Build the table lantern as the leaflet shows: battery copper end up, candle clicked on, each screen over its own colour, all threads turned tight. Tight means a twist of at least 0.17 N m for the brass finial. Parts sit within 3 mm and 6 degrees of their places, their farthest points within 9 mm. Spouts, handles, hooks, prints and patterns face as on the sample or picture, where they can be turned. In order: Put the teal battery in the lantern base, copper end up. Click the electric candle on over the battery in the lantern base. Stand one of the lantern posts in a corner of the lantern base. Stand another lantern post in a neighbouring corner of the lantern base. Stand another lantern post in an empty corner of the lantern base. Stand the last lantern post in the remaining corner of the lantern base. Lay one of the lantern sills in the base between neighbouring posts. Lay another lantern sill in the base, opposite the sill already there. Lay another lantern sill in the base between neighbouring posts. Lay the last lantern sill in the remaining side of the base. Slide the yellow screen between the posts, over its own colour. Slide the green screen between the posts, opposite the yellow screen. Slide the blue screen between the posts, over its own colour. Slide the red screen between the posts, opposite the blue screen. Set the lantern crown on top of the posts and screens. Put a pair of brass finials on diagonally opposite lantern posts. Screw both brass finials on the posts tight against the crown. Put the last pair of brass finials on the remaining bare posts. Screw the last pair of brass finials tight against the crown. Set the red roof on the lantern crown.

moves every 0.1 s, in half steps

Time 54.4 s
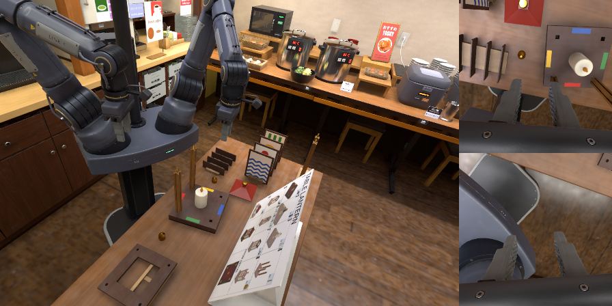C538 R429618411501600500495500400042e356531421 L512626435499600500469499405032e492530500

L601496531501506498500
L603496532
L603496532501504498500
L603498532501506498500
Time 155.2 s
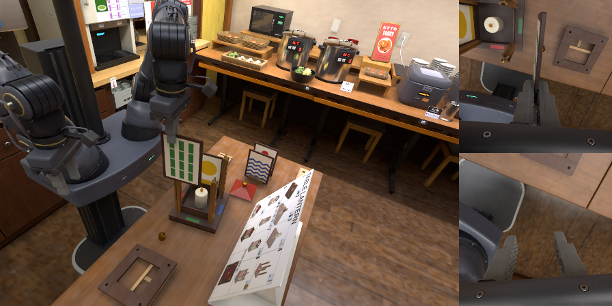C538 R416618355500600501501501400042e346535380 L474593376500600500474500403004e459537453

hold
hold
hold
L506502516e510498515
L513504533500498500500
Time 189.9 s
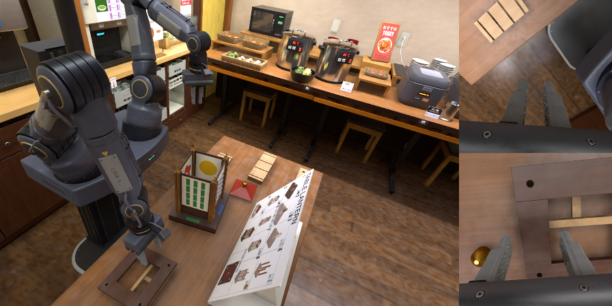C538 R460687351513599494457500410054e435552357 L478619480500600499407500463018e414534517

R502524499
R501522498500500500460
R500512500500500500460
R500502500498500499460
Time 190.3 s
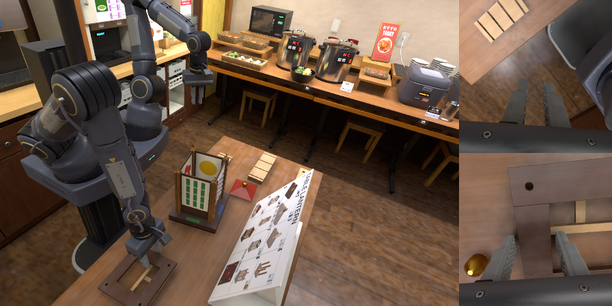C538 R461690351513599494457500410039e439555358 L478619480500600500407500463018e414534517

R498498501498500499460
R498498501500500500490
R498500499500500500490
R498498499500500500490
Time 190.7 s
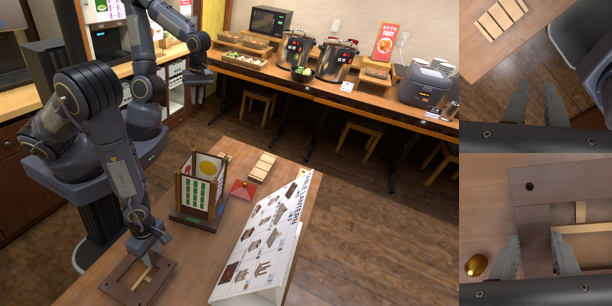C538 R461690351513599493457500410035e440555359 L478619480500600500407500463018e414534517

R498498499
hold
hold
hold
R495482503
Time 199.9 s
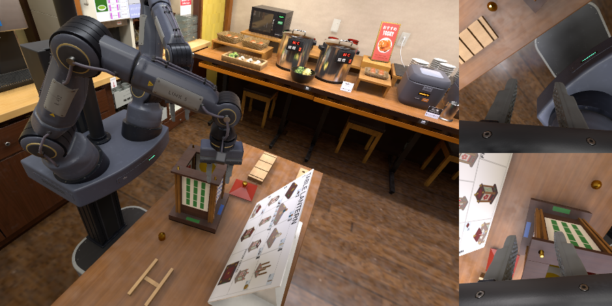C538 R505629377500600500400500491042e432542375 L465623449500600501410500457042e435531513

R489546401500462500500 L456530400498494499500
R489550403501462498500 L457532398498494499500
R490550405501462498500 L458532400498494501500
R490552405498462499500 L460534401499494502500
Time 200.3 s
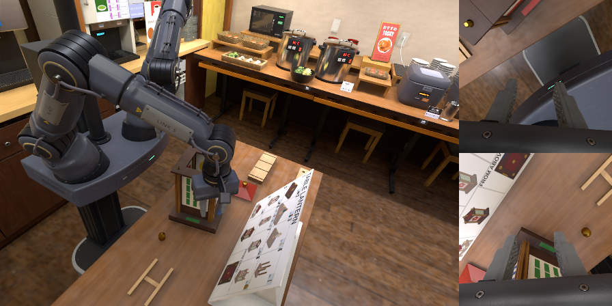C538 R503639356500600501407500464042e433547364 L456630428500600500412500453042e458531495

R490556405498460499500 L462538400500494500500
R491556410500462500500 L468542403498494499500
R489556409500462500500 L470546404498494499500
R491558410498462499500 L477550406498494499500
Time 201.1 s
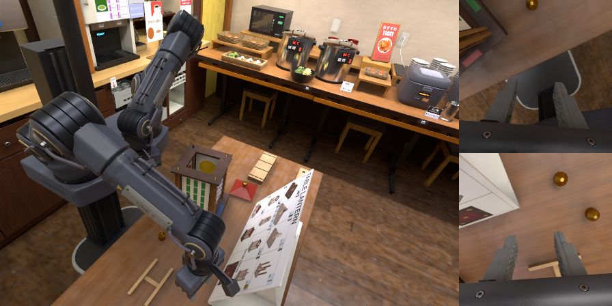C538 R499664316500600501441500419042e436567342 L447652387500600501416500446042e471547445

R493550425498468499500 L534578439498494499500
R493538444501474498500 L544578455498494499500
R495528461500482500500 L549574468498494499500
R497512482498490499500 L543556481
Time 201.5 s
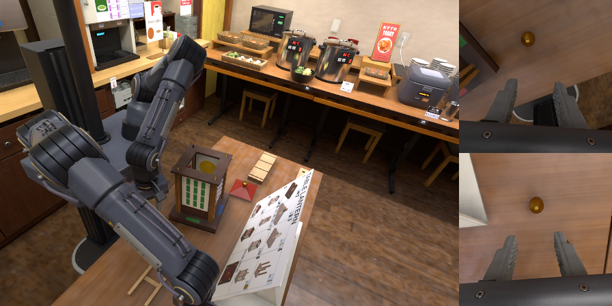C538 R498674303500600501458501409042e437577335 L455669376500600500418500442042e474559433

R499502496 L533538493498498499500
L517518499
L506504502
L499498502500500500500
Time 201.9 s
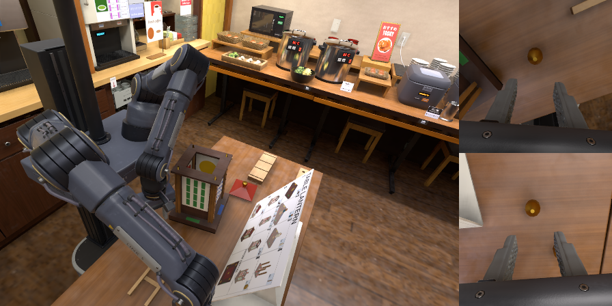C538 R498674302500600500459500409042e437578335 L460674375500600500419500441042e476563431

hold
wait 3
R501498504 L501498504
R500496506 L500496506
hold
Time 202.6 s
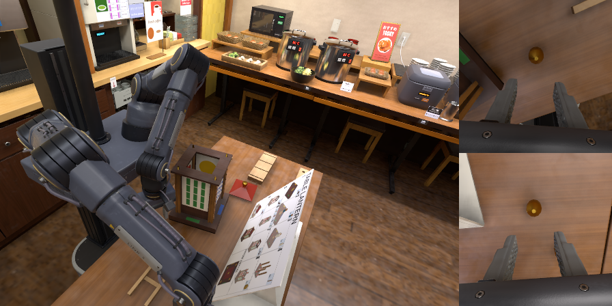C538 R498674302500600500459500409042e437578335 L460674376500600500419500441042e477563431

hold
R499498502
hold
R504506501 L502506499
R509518498 L507520492
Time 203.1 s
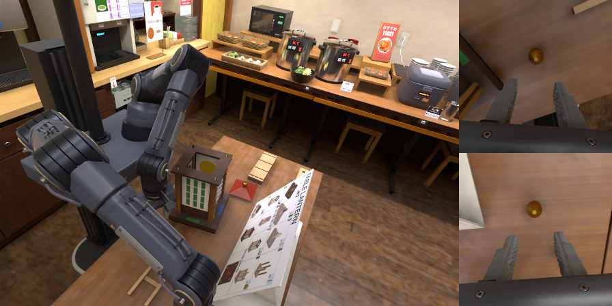C538 R499675302500600500459500409042e437578335 L461675375500600500419500441042e477563431

R516532496 L512532487
R519538493 L512540487
R516540494 L510540488
R509536498 L506536493e509534484
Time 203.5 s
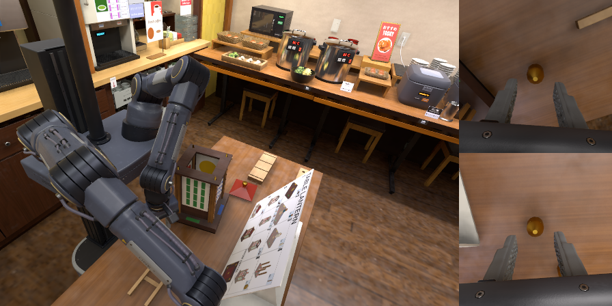C538 R503684301500600500459500409042e441587334 L463683372500600500419500441042e477570427

R504532501 L502532499
R501532502 L500532500
R499530502 L500532500
R498530501 L499530502
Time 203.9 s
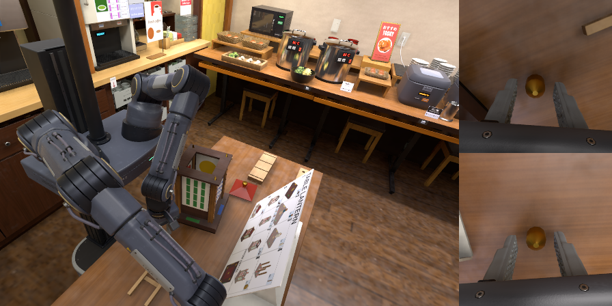C538 R503691300500600500459500409042e443593334 L463691371500600500419500441042e478575424

R498520501500502500477 L499522504500500500477
R499508502500500500500
R499498502
hold
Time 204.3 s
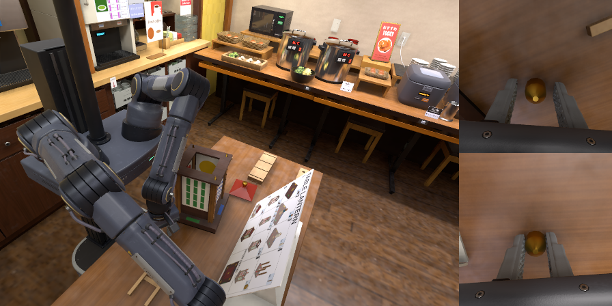C538 R503693300500600500459500409023e443595334 L463693371500600500419500441035e478577423

hold
hold
R499498502500500500495
hold
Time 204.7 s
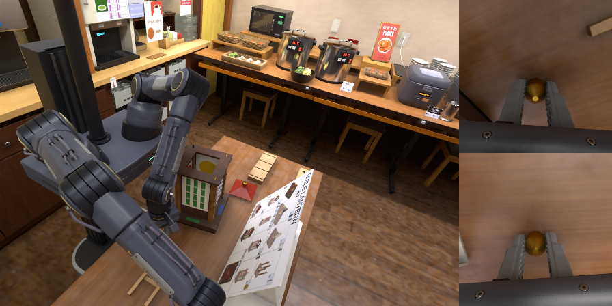C538 R503693300500600500459500409023e443595334 L463693371500600500419500441023e478577423

hold
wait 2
R498486508500498500500 L499480502498498499500
R496472513500494500500 L499458502498494499500
R492456527498484499500 L499432502500486500500
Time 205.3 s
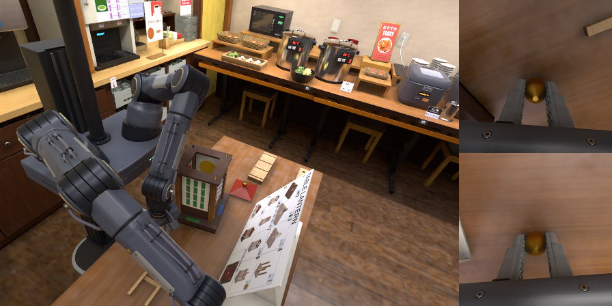C538 R503691301500600500461500408023e443592334 L463689371500600500420500440023e478574424

R485450544500474500500e479440502 L499412504500480500500
R480444561500466500500 L501396504500478500500
R476442568500464500500 L502392507500476500500e495444544
R477440572500462500500 L504392507502476501500
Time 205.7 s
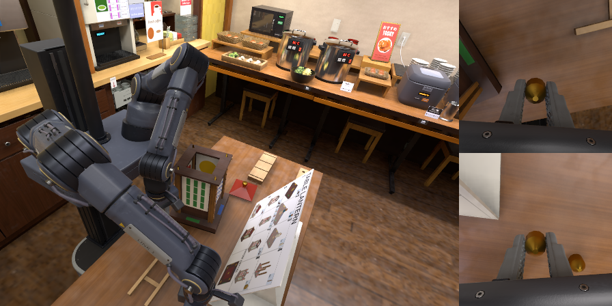C538 R499680313500600500483500401023e438577336 L464668372500600500431500428023e476561433

R476442574500462500500 L507392510500476500500
R476444576502462501500 L509392513500476500500
R476442576502462501500 L514390517500476500500
R476444576499462502500 L521394523500476500500
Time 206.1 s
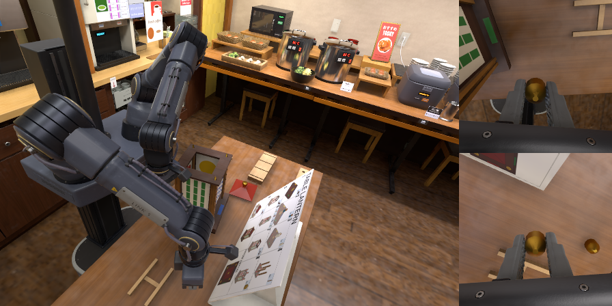C538 R494668328500600500511500401023e432563340 L466646374500600500445500417023e473550443

R476444576499462502500 L528400531500474500500
R476446574500464500500 L541420545500476500500
R476444576500462500500 L557434556500476500500e508476567
R476446576500462500500 L568452568502476501500
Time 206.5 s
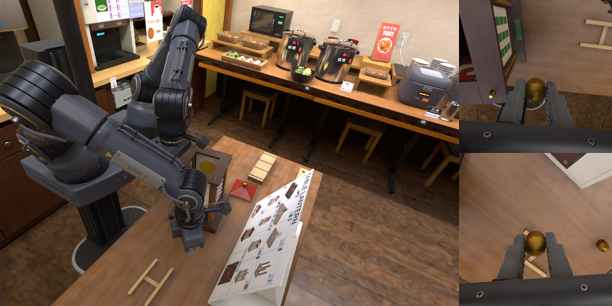C538 R489656344500600500538500408023e425552346 L475628383500600500461500408023e472542457

R476446576502462501500 L573466573502476501500
R474446576502462501500 L574478576500476500500
R474446576500462500500 L575484578500476500500
R476448576500462500500 L575488578500476500500
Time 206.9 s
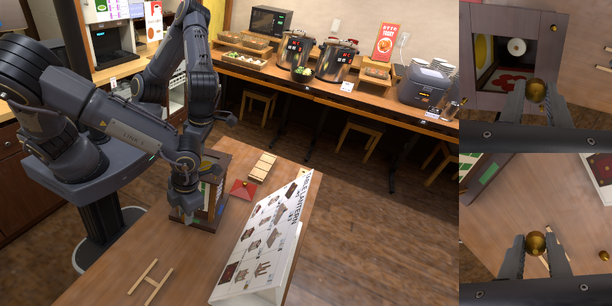C538 R485645360500600500563500422023e418545351 L491622398500600500478500402023e473539471

R476448574499462502500 L574490576501476498500
R476446576500462500500 L574494574501476498500
R474448576500462500500 L566496567500478500500
R474448576500462500500 L550496552500484500500
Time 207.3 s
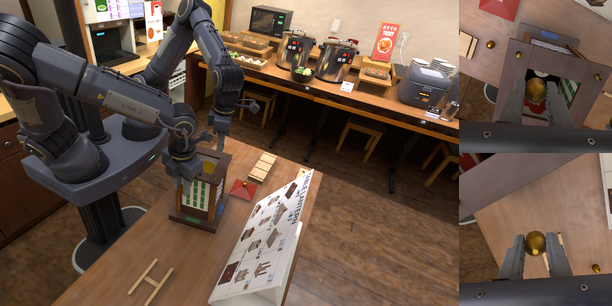C538 R480634376500600500582500443023e413540355 L507621413500600500495500400023e473538480

R476448576502462501500 L534498535500490500500
R475452572502464501500 L517498520501494498500
R478456562500468500500
R482466549500476500500
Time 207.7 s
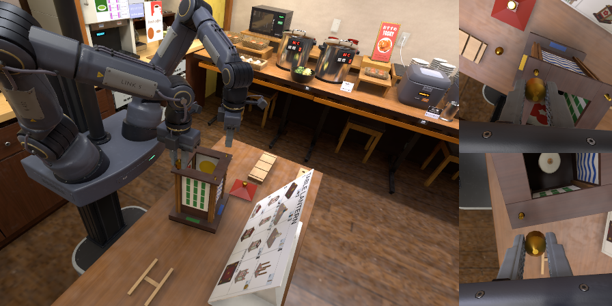C538 R475624391500600500594500466023e409536359 L512621418500600500500500400023e473538482

R488474536500484500500
R494486519500490500500
hold
hold
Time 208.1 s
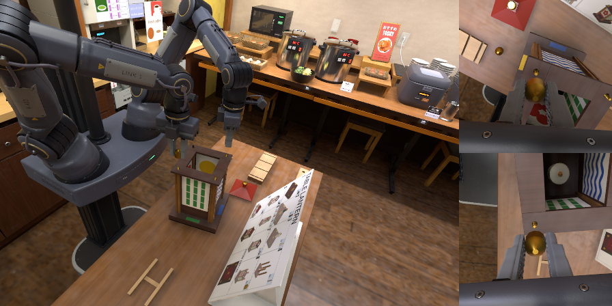C538 R474621396500600500597500475023e409536360 L512621418500600500500500400023e473538482

hold
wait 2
R496500499 L496498499
hold
hold
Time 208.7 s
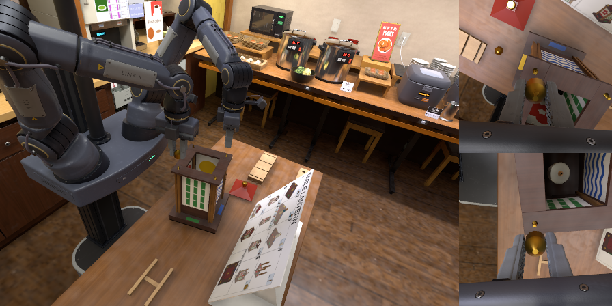C538 R474621395500600500597500474023e409536360 L511621418500600500500500400023e473538482

hold
R498512501 L498514499
R498526501 L498526499
R498530501 L498530501
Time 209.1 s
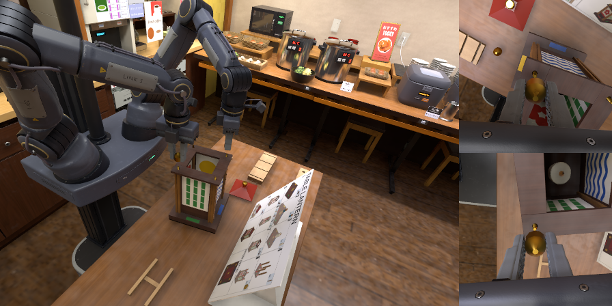C538 R474625395500600500597500474023e410536360 L511625417500600500500500400023e474538481

R498524501 L498526501
R497520503 L498520501
R498520501 L498518501
R498520501 L499518502500500500500
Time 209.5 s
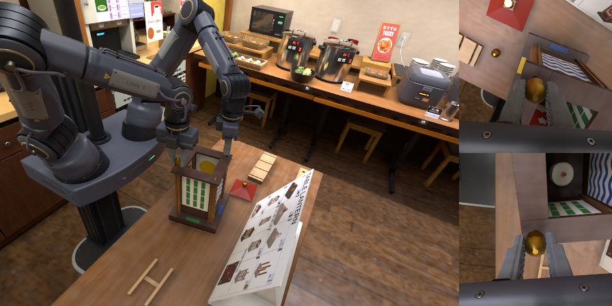C538 R474630396500600500597500474023e412537360 L511629418500600500500500400023e475539480

R498516499 L499518502
R498516501 L498518501
R498514501 L498514501e513508499
R498508501 L498508501
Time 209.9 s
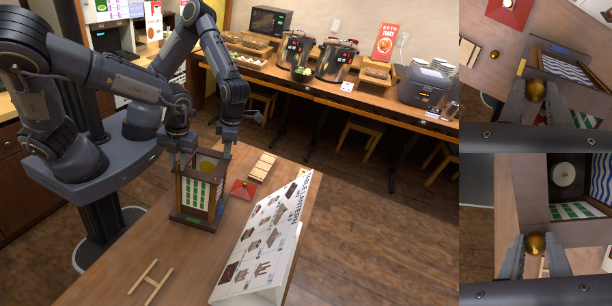C538 R474633396500600500597500474023e414538359 L511633418500600500500500400023e477540480

hold
hold
R498504499 L498504499
R498506499500508500500 L498504499500508500500
R498506499500544500500 L498506499500544500500
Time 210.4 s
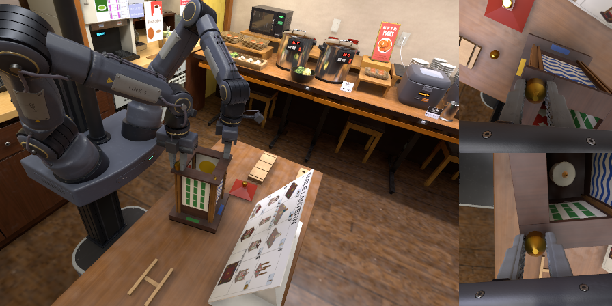C538 R474633396500600500596500472023e414538359 L511633418500600500498500400023e478540480

R498504499500584500500e499496512 L499506502500584500500
R498504501500606500500 L499504502500606500500
R498504501500610500500 L498504501500610500500
R498504499500610500500 L498504501500610500500
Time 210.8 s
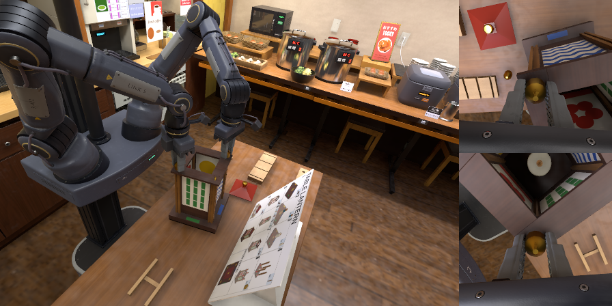C538 R474633396500600500557500418023e413536363 L512633418500600500435500424023e480543482

R498504499502610501500 L498504501500610500500
R498504501502610501500 L498504501500610500500
R498504501500608500500 L498504501500608500500e525520514
R496504501500610500500 L498504501500610500500
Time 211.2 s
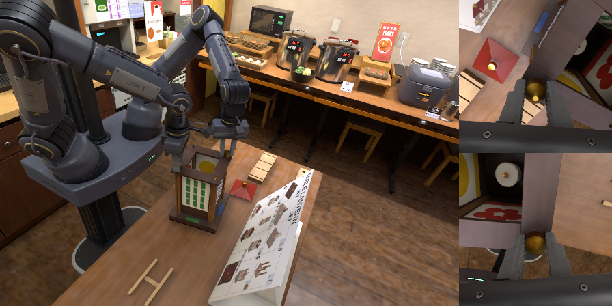C538 R474633396500600500481500402023e413534368 L511633418500600500400500493023e484546485

R496504501500610500500 L498504501500610500500
R498504499500612500500 L498504501501612498500
R498504499502610501500 L498504501500610500500
R498504501502612501500 L498504499500612500500
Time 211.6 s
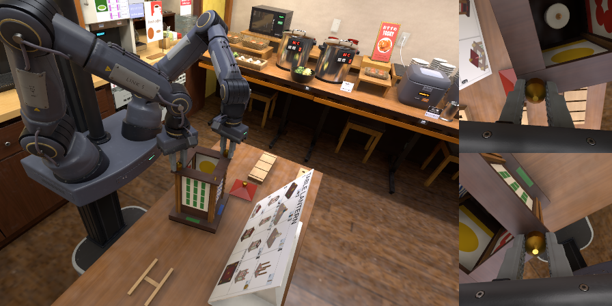C538 R474633396500600500417500444023e412532373 L511633418500600500424500566023e488549488

R496504501500612500500 L498504499500612500500e525528514
R496504501500610500500 L498504501500610500500
R498504499500610500500 L498504501500610500500
R498504499500610500500 L498504501500612500500
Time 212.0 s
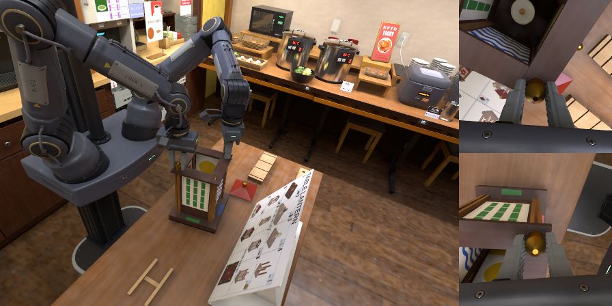C538 R474633396500600500402500521023e411530379 L512633418500600500494500600023e492554491

R498504501500612500500 L498504501500612500500
R496504501500612500500 L498504501500612500500e523532513
R496504501500602500510 L498504499500604500510
R498502499502566501508 L498502499500566500508
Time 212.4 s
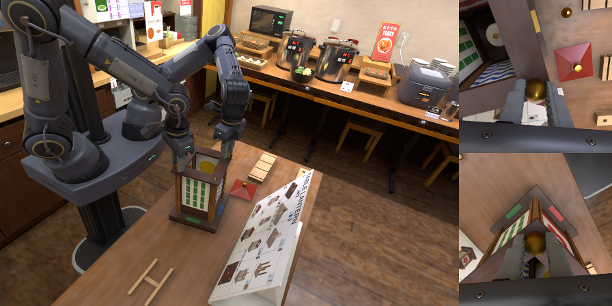C538 R474633396500600500445500584023e410529385 L512633418500600500567500575023e496560493

R498498499 L498498501500528500500
R496498501500506500500 L498498501500506500500
R496498501500492500500 L496498501500492500500
R498498501500454500500e504504480 L496498499500452500500
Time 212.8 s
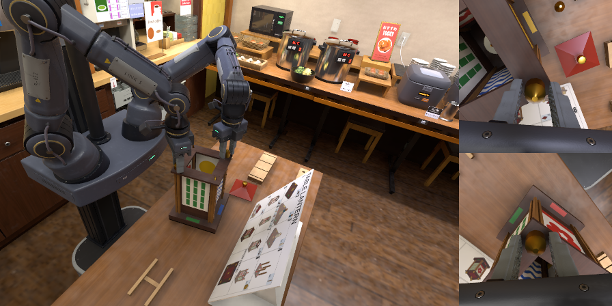C538 R473633396500600500453500588031e410529385 L511633418500600500573500568031e497560493

R498498499500412500500 L498498499500412500500
R498500499500390500500 L498498499500392500500
R498500499500388500500 L496498499500388500500
R498498501500388500500 L498500501500388500500e484478489
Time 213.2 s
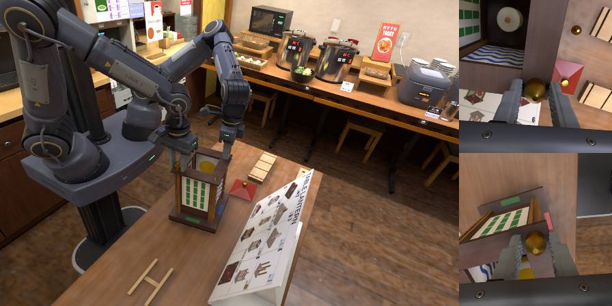C538 R474633396500600500406500535031e411531379 L511633418499600500510500599031e493555491

R498498501500388500500 L498498501501386498500
R498500499500388500500 L498498499500388500500
R496500499500388500500 L498498499500388500500
R496500499502386501500 L498500499500386500500e485484485
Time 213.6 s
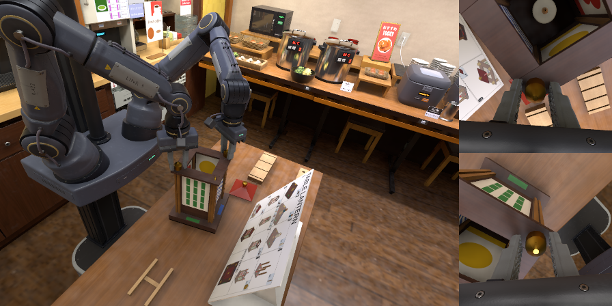C538 R474633396500600500411500454031e411532374 L512633418500600500433500574031e488550489

R498500501502388501500 L498498501500388500500
R498500499500384500500 L498498501500384500500
R498498501500384500500 L498498501500384500500
R498498501500386500500 L498498499500386500500
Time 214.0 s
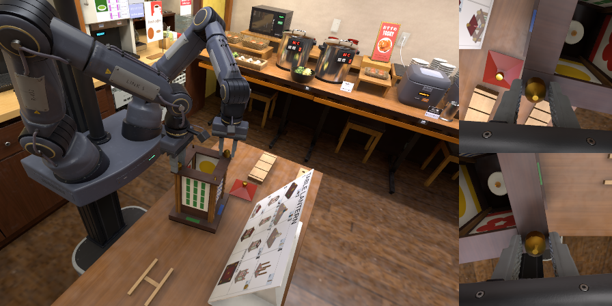C538 R473633396500600500474500404031e412533369 L511633418500600500400500500031e484546486

R498500499501386498500 L498500499500386500500
R498500499501386498500 L498500499500386500500e487490486
R498500501500386500500 L498498501500386500500
R498498501498388499500 L498498501500388500500
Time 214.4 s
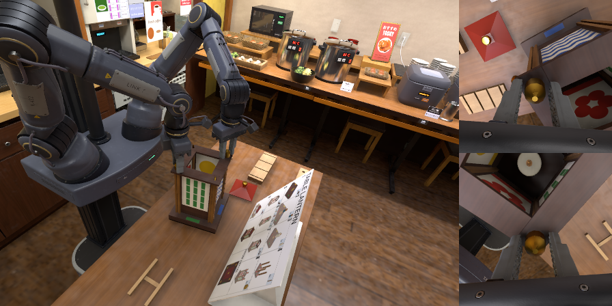C538 R473633396500600500555500416031e413536364 L512633418500600500433500426031e481543483

R498498501500386500500 L498498499500386500500
R498500499500388500500 L498498499500388500500
R500500500500386500500 L498498501500386500500
R498498501500388500500e509520469 L498500501500388500500
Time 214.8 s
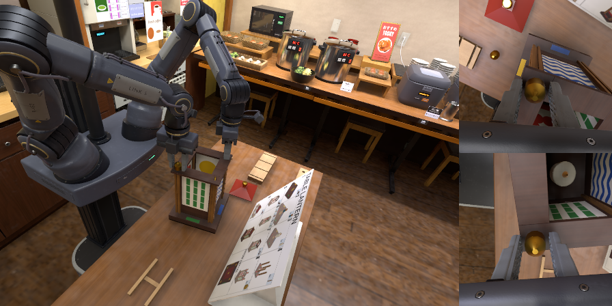C538 R474633396500600500599500484031e415538359 L512633418500600500510500400031e476540479

R498498501501386498500 L498500501500386500500
R498500499501386498500 L498498499500386500500
R498500499500386500500 L498498499500386500500e487492486
R498500501500386500500 L498498501500386500500
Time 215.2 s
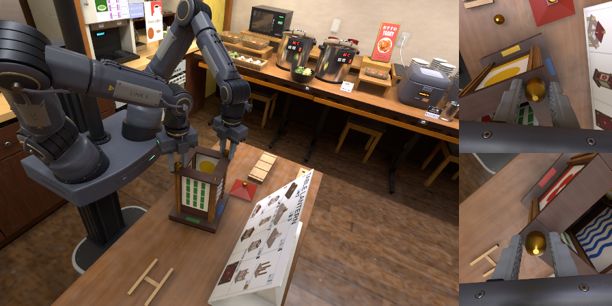C538 R473633396500600500578500562031e416543352 L511633417500600500581500441031e473538475

R498500501500386500500 L498500501500386500500
R498498501500388500500 L498500501500388500500
R498498501501394498488 L498500501500394500488
R499500502501432498500 L498498501501432498500
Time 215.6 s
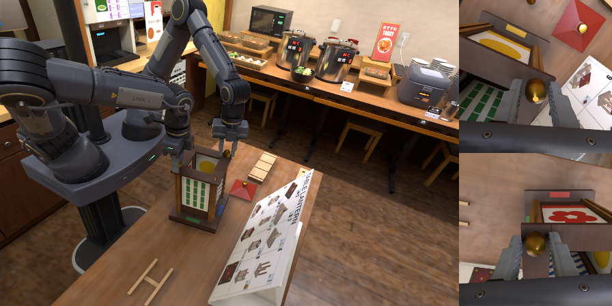C538 R473633396500600500508500600031e418547347 L511633418499600500598501518031e469536472

R498500499500472500500 L498498501501472498500
hold
hold
hold
R498498501500500500495 L498498499500502500495
